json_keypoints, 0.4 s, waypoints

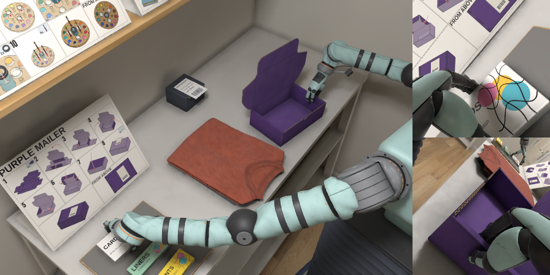R 523 -227 55, 0 -1 -100, 0 100 -1, 3, tips 11 31 104, 16 46 105, 4 47 105. L 506 669 18, -1 0 -100, -99 -16 1, 81, tips 12 10 102, 18 -90 103, 3 -93 103. Base. Camera -156 894 1140, 53 -44 -72, -64 -76 0
{"right": {"points": [523.3, -226.1, 174.8, 522.8, -238.6, 54.9, 522.8, -215.5, 54.7], "thumb": [10.9, 31.0, 103.8], "index": [16.5, 46.2, 105.5], "middle": [3.9, 47.3, 104.9]}, "left": {"points": [507.0, 668.8, 138.2, 456.7, 660.7, 18.4, 556.0, 676.6, 17.9], "thumb": [12.4, 9.9, 102.5], "index": [17.5, -90.3, 103.2], "middle": [3.5, -93.0, 102.7]}, "base": [0.0, 0.0, 0.000]}

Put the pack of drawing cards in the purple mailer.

{"right": {"points": [523.4, -225.7, 174.9, 522.8, -236.8, 55.0, 522.9, -216.8, 54.8], "thumb": [16.6, 67.5, 81.1], "index": [15.9, 20.7, 90.5], "middle": [4.1, 36.4, 99.1]}, "left": {"points": [507.4, 668.6, 139.2, 464.6, 661.7, 19.4, 548.9, 675.2, 19.0], "thumb": [14.0, -29.5, 103.2], "index": [16.5, -60.9, 107.5], "middle": [3.5, -77.3, 105.4]}, "base": [0.1, 0.1, 0.000]}
